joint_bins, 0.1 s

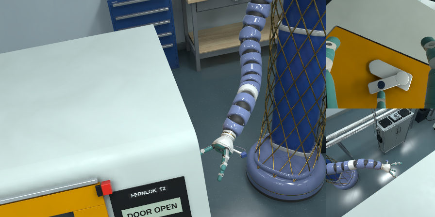R joints 2 17 -14 12 -43 -11 39, 1090 14 1107, 94 2 -33, 32 -21 92, 142, tips 0 -82 147, 71 41 147, -72 43 146. Torso joints 711. Camera 1939 532 2177, -61 -52 -60, -57 81 -13

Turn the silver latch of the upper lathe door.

123 129 131 126 126 129 135 255 128 128 128 128 128 128 128 128 128 128
